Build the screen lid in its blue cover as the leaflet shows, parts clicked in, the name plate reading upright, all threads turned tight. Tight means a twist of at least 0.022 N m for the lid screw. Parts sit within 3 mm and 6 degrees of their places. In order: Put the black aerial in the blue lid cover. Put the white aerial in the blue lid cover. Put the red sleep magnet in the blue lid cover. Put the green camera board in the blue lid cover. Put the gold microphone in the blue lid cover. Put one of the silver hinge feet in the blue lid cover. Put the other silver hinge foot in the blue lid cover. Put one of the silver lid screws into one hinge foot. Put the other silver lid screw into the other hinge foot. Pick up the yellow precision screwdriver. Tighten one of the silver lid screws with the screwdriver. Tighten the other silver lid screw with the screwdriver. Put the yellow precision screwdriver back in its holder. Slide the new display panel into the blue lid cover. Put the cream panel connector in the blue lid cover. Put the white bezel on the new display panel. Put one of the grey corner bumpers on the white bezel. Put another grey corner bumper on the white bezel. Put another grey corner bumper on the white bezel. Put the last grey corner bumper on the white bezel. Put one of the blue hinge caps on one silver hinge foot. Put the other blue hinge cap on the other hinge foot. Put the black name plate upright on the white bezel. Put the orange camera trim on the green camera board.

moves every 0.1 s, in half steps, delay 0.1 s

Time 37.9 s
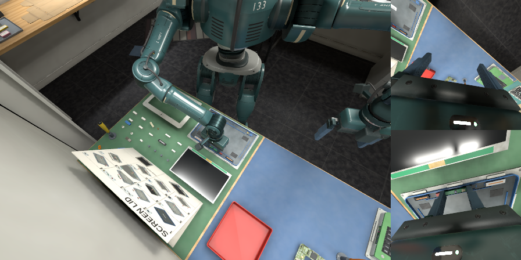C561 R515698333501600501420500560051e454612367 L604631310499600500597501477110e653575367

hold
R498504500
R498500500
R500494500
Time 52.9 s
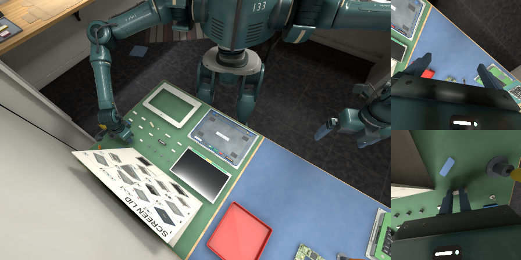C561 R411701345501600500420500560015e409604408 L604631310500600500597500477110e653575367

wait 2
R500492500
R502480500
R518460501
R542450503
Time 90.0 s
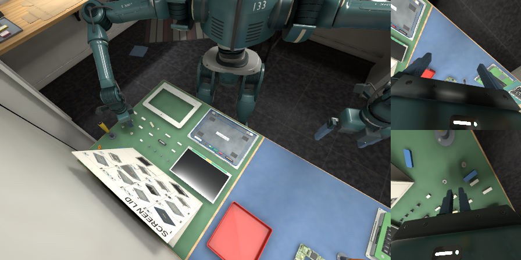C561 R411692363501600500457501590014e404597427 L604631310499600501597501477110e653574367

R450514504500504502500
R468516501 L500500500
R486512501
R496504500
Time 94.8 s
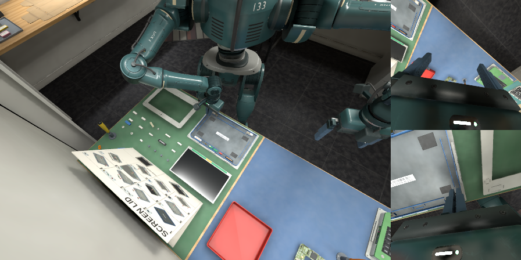C561 R512693378493600506421491560004e445612370 L604631310500600501597501477110e653574367

R530520504
R514514503
hold
hold
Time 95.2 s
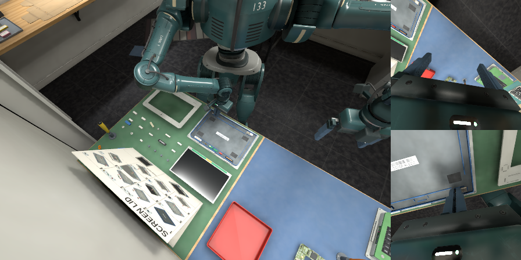C561 R520697379493600506420491559004e454617368 L604631310500600501597501477110e653574367

hold
R498502498500498500500
R498504498
hold
hold
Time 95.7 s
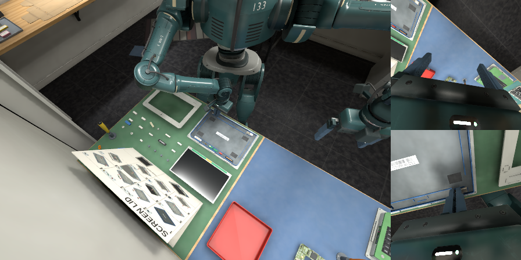C561 R520697379493600506419491558004e453617368 L604631310499600501597501477110e653574367

hold
hold
R500500502
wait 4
R502502500
hold
R500502500
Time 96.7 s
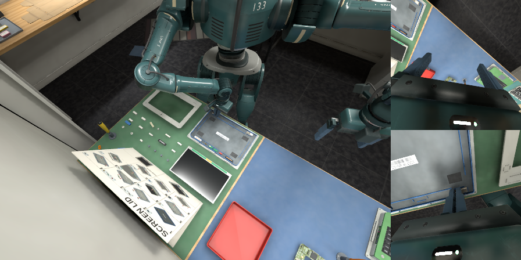C561 R520697379493600506419491558004e453617368 L604631310499600501597501477110e653574367

hold
R500502500
R500502500
hold
hold
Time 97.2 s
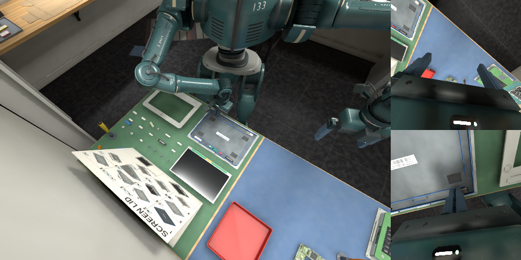C561 R520698379493600506419491558004e454617368 L604631310499600501597501477110e653574367

hold
R500500500500500500510
R500500500500500500506
hold
hold
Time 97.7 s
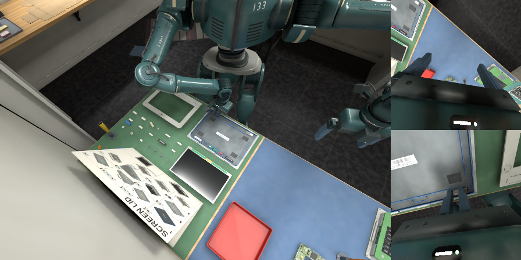C561 R520698379493600506419491558010e454617368 L604631310499600501597501477110e653574367

hold
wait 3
R475486494500492498526
R451472490500484498500
R424458484502476498500
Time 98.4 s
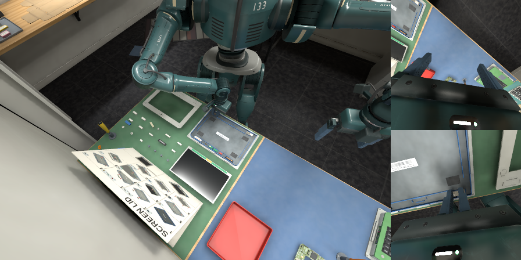C561 R517696378493600505417492555018e451616369 L604631310499600501597501477110e653574367

R408448482502468498500
R400444480500466496500e404424550
R400444482500466496500e409424562
R400442480500466498500
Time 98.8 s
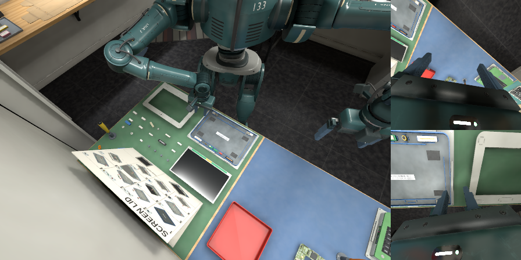C561 R497685374495600504406494535035e433603376 L604631310499600501597501477110e653574367

R400442480500466498500
R398442480502466498500
R398442480502464498500
R396444479500464498500
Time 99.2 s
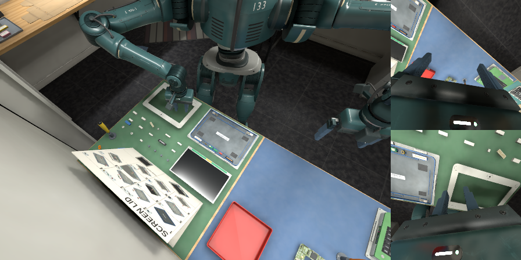C561 R475672370497600503401497510035e415590395 L604631310499600501597501477110e653574367

R396450479498464498500
R392458479498462500500
R388468479500460500500e479496580
R386482477500460498500e486502567
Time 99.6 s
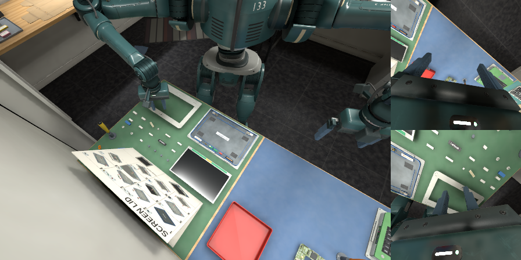C561 R452662365498600501401499483035e406586417 L604631310499600501597501477110e653574367

R384494476500460498500e490506553
R382500478498460500500
R384500476498460500500
R384502478498458500500
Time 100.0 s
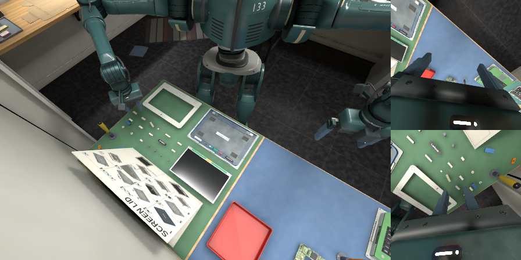C561 R427660360500600500411500455035e403587429 L604631310499600501597501477110e653575367

R386504477498458500500
R390504477498462500500
R398504478498464500500
R412506481496468500500
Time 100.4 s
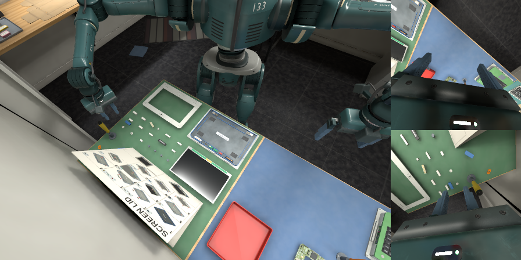C561 R403661355502600499427500432035e403589430 L604631310499600500597501477110e653575367

R429510486498474500500
R451514488498482500500e504494480
R469516493498490500500e503494482
R486510495e501500492
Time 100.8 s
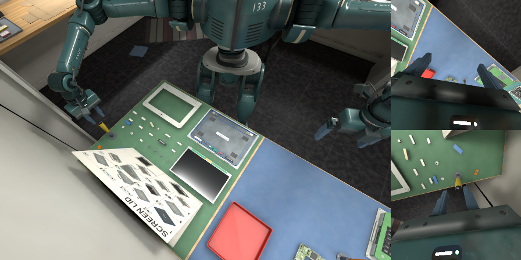C561 R389663352503600497440499420035e404589425 L604631310499600501597501477110e653575367

R496504500500498502500
R500500500
R500500500500500500500
hold
R500502500
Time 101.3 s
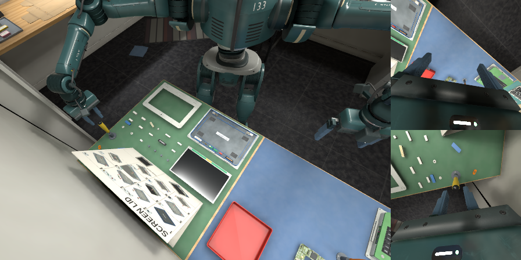C561 R388664352502600497441499419035e404589424 L604631310499600501597501477110e653574367

R500512500
R500526500
R500544500500500502500
R502556498
